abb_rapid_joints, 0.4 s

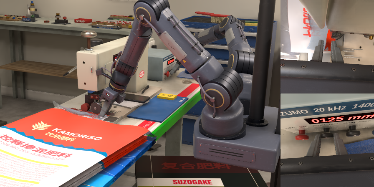R joints 63 53 24 45 -1 49 -60, 525 -695 41, 57 2 -82, 0 -100 -2, 29. L joints -11 45 6 104 -73 27 75, 544 85 32, 44 -3 -90, -1 -100 3, 17. Torso joints 428. Base. Camera -225 1556 586, 37 -89 -28, -92 -39 2
T_ROB_R: MoveAbsJ [62.9,53.1,23.8,44.8,-1.1,49.3,-59.7], vmax, fine, tool0;
T_ROB_R: g_MoveTo 29.4;
T_ROB_L: MoveAbsJ [-10.9,44.7,5.9,103.9,-73.3,27.4,75.1], vmax, fine, tool0;
T_ROB_L: g_MoveTo 16.5;
Set_torso [428.4];
Set_base [0.0,0.0,0.0];

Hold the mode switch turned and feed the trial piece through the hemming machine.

T_ROB_R: MoveAbsJ [59.9,45.9,17.9,61.9,-7.5,25.9,-59.3], vmax, fine, tool0;
T_ROB_R: g_MoveTo 21.0;
T_ROB_L: MoveAbsJ [-10.9,45.1,5.8,103.6,-73.3,27.3,75.2], vmax, fine, tool0;
Set_base [0.1,0.0,0.0];
